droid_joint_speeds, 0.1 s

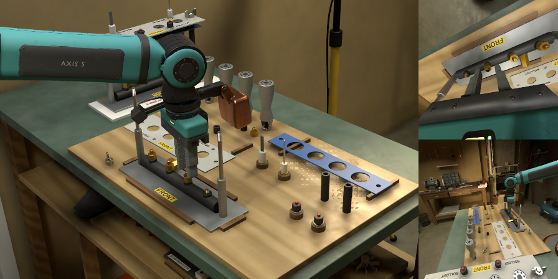R joints 7 -1 103 0 77 -10, 645 -71 933, 1 0 -100, -5 100 0, 30. Camera 218 -1101 1608, 37 79 -48, 89 -44 -5

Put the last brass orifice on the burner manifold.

[-0.13, 0.04, -0.15, 0.08, -0.29, 0.02, 0.77]
